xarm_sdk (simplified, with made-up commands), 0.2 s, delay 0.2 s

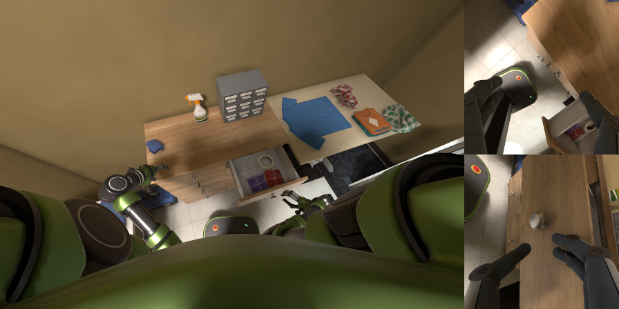R 262 -331 83, 53 64 -56, 58 21 79, 30, tips 0 -24 145, 12 23 147, -12 23 147. L 352 320 299, 15 -9 -98, 85 -49 18, 110, tips 0 64 146, 12 -63 147, -12 -63 146. Base. Camera 94 -5 1015, 46 -4 -89, -8 -100 0
right.set_servo_cartesian([262.2, -331.2, 83.3, 125.5, -15.0, 129.7])
right.set_gripper_position(200)
right.move_thumb(0.0, -24.0, 145.3)
right.move_index(11.5, 22.8, 146.9)
right.move_middle(-11.5, 22.7, 146.7)
left.set_servo_cartesian([351.6, 319.7, 298.6, 169.9, 0.0, 60.2])
left.set_gripper_position(739)
left.move_thumb(0.0, 63.9, 145.7)
left.move_index(11.5, -62.8, 146.7)
left.move_middle(-11.5, -63.0, 146.5)
base.move(0.0, 0.0, 0.0)

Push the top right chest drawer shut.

right.set_servo_cartesian([277.1, -328.1, 82.6, 125.5, -15.0, 129.6])
right.set_gripper_position(203)
right.move_thumb(0.0, -24.6, 146.1)
right.move_index(11.5, 22.9, 146.9)
right.move_middle(-11.5, 22.8, 146.7)
left.set_servo_cartesian([351.6, 319.8, 298.6, 169.9, 0.0, 60.2])
left.move_thumb(0.0, 63.6, 145.7)
left.move_index(11.5, -63.2, 146.6)
left.move_middle(-11.5, -63.1, 146.7)
